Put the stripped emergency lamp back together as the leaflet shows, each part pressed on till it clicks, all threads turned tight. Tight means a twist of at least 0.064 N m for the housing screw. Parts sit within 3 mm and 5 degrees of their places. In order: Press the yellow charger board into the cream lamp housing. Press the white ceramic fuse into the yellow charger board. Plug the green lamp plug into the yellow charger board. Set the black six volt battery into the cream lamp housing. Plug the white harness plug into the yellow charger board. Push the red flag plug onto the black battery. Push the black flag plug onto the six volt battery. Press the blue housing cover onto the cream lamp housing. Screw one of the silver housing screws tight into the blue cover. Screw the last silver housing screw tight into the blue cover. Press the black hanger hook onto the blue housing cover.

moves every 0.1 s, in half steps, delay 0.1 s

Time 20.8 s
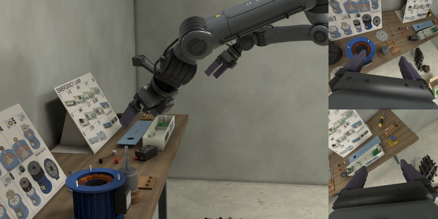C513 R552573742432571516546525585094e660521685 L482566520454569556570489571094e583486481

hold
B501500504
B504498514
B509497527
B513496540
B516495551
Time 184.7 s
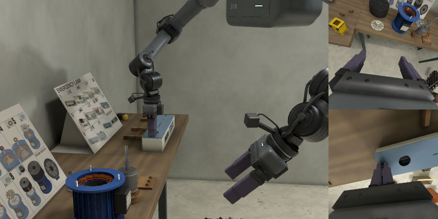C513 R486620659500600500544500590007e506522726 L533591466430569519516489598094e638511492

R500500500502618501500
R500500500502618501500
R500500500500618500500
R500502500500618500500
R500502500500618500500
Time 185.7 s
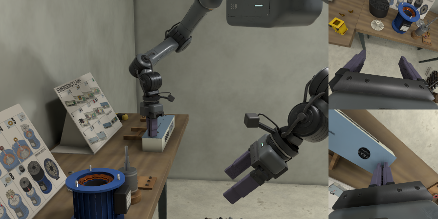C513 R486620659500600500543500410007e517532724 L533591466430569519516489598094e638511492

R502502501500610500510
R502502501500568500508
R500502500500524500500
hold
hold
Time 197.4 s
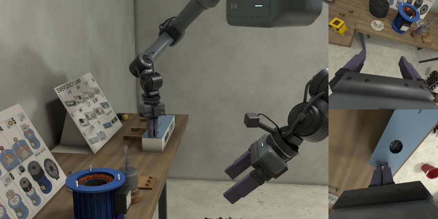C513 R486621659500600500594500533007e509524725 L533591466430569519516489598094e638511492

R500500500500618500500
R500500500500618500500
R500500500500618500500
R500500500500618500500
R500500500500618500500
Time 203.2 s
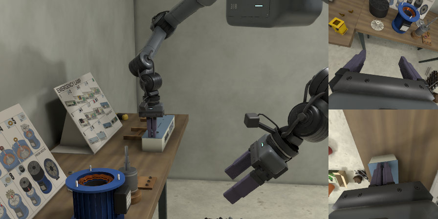C513 R486621659501600500406500534007e499516724 L533591466430569519516489598094e638511492

R500500500499618502500
R500500500500618500500
R500500500500618500500
R500500500500618500500
R500500500500618500500
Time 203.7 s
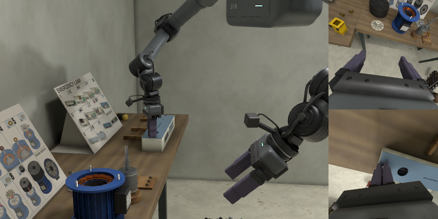C513 R486621659500600500489500599007e503520725 L533591466430569519516489598094e638511492

R500500500500618500500
R500500500500618500500
R500500500500618500500
R500500500500618500500
R500500500500618500500
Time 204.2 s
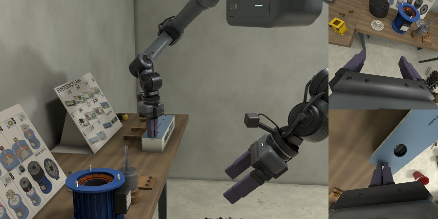C513 R486621659500600500585500553007e507524725 L533591466430569519516489598094e638511492

R500500500500618500500
R500500500500618500500
R500500500500618500500
R500502500500620500500
R500502500500620500500
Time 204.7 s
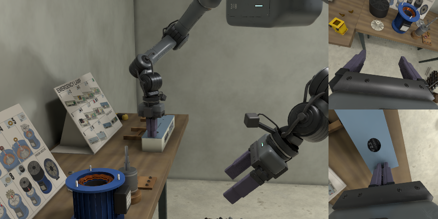C513 R486621659500600500584500446008e513529725 L533591466430569519516489598094e638511492

R502502501500618500500
R500502500500620500500
R500502500500620500500
R500502500500610500500
R500502500500568500500
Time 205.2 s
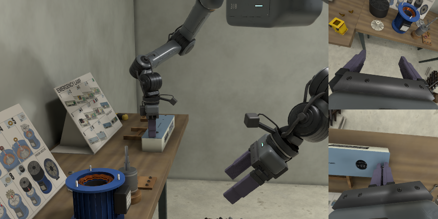C513 R486621659500600500491500400008e520534723 L533591466430569519516489598094e638511492

R500502500500524500500
hold
hold
R500502500500500500511
hold
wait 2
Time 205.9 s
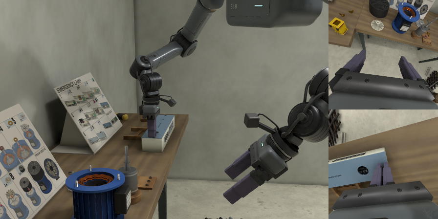C513 R486621659500600500480500402009e521535723 L533591466430569519516489598094e638511492

hold
hold
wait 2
R500486500e485486506
R499470502500498500500e472472514
R497452514501492503500e462454525
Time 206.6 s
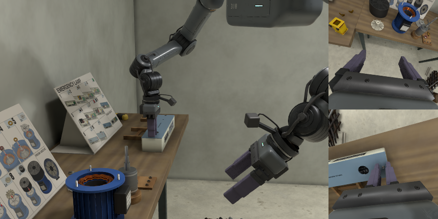C513 R486618659500600500481500402018e518532724 L533591466430569519516490598094e638511492

R498442531505480504510e455434537
R499456565509460505500e462408555
R497476594512442508500e484398564
R498488616516428508500
R498494622521422507500
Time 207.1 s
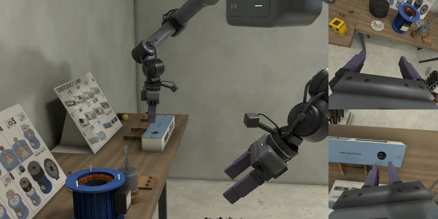C513 R485608679492599508523509403028e511508739 L533591466430569519516489598094e638511492

R493496625523422508500
R495496625523422506500
R495494625525420502500
R496494623525420500500
R496494623524422498500
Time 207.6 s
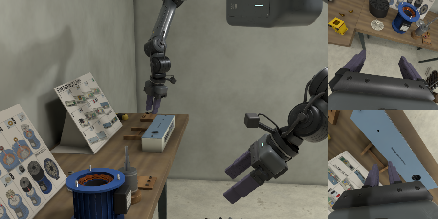C513 R484607714478596519581529449028e509478746 L533591466430569519516489598094e638511492

R496494623525424496500
R494494621523424495500
R497496620523422495500
R496496621523422493500
R496496621522424493500
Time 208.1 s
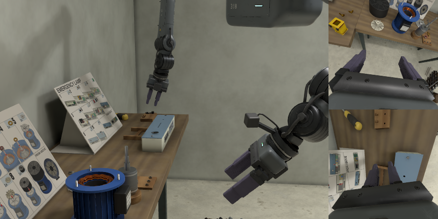C513 R483606748468593520594527523028e506465743 L533591466430569519516489598094e638511492

R495496619519424494500
R497494618521424495500
R499496618521424495500
R499498618521424495500
R499498612520428496500
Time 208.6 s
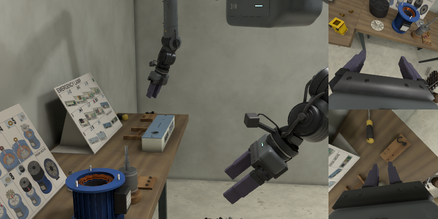C513 R481605780462592512555512583028e508471745 L533591466430569519516489598094e638511492

R499504601520436498500
R498520580515448499500
R499536559513462500500
R499554534508480503500
R499564515504494501500
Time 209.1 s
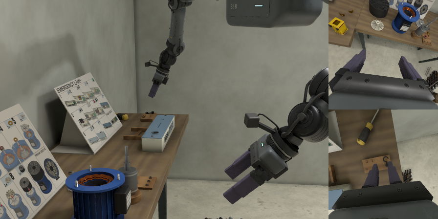C513 R481612800459591505514500599028e521490750 L533591466430569519516489598094e638511492

R499554504
R497536501
R497518501
hold
R500500500
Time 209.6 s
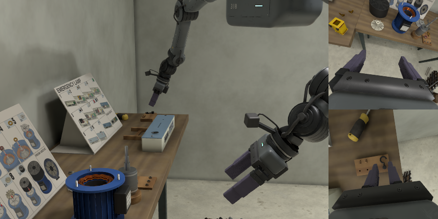C513 R481621800459591506514500599028e525500749 L533591466430569519516489598094e638511492

hold
hold
hold
R499498502
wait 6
R502512501
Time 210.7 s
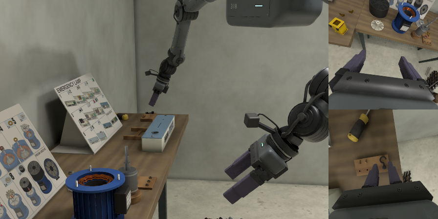C513 R481621800459591506514500599028e525499749 L533591466430569519516489598094e638511492

R503526499500502500500
R504536495500504500500
R501536496500504500500
R500532500
R501524503
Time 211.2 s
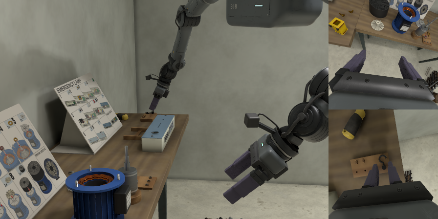C513 R481628800459591507517500599028e528510745 L533591466430569519516490598094e638511492

R500514500
hold
hold
R501498503500500500472
hold
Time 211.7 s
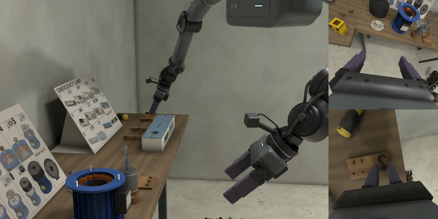C513 R481631800459591507517500599028e529512744 L533591466430569519516489598094e638511492

R500500500
hold
hold
hold
hold
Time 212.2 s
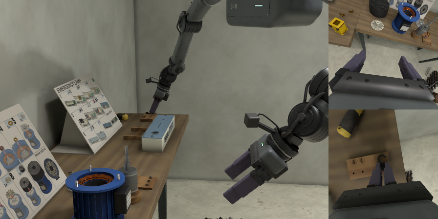C513 R481631800459591507517500599012e529512744 L533591466430569519516489598094e638511492

hold
R500486500
R500468500
R499438502
R499416497500502500500
R500412477499514502500
